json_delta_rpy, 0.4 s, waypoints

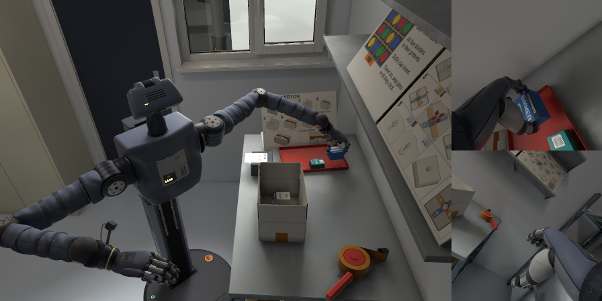R 479 -261 286, 35 35 -87, 62 61 50, 88, tips 15 -5 124, 21 99 125, 4 99 125, -13 99 122, -28 99 105. L 295 819 88, -12 8 -99, -57 -82 0, 64, tips 16 -6 124, 23 -85 125, 7 -85 125, -10 -40 61, -21 -40 55. Base. Camera 1068 -416 1095, -67 47 -57, 62 78 -8

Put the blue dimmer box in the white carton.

{"right": {"position": {"x": -0.4, "y": -0.8, "z": -0.1}, "rotation": {"roll": 0.1, "pitch": 0.0, "yaw": 0.0}, "thumb": {"thumb_x": 0.7, "thumb_y": 0.4, "thumb_z": -0.5}, "index": {"index_x": 0.1, "index_y": 0.4, "index_z": -0.2}, "middle": {"middle_x": 0.4, "middle_y": 0.0, "middle_z": 0.0}, "ring": {"ring_x": 0.2, "ring_y": -0.4, "ring_z": 0.1}, "little": {"little_x": 0.1, "little_y": 0.1, "little_z": 0.1}}, "left": {"position": {"x": 19.0, "y": -71.9, "z": 76.4}, "rotation": {"roll": 0.2, "pitch": 0.0, "yaw": -21.4}, "grip": 0.52, "thumb": {"thumb_x": 0.5, "thumb_y": -19.5, "thumb_z": -0.8}, "index": {"index_x": -0.7, "index_y": 9.2, "index_z": -0.6}, "middle": {"middle_x": -0.1, "middle_y": 11.2, "middle_z": -2.0}, "ring": {"ring_x": 0.0, "ring_y": -1.1, "ring_z": -3.6}, "little": {"little_x": 0.0, "little_y": -0.1, "little_z": -2.3}}}
